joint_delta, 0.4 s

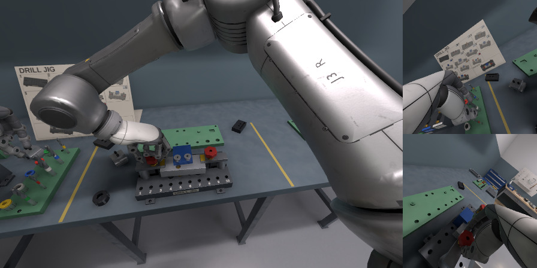R joints 124 14 -102 86 -63 99 -17, 449 85 119, 0 0 -100, 18 -98 0, 28, tips 15 26 134, 26 71 135, 7 69 135, -11 47 60. L joints 103 109 -84 127 -95 72 -125, 462 381 192, 0 0 -100, -97 -23 0, 6, tips 16 -34 134, 17 -67 135, 7 -47 80, -11 -43 71. Torso joints 618. Base. Head -9 41. Camera 137 -9 465, 74 -12 -66, -16 -99 0

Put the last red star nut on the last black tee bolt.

R440509442389758509876485t501516496i499492498m500494498r500500500 L501500500500501501500499t500500499i500500500m500500500r500500500 B500500500 E501500
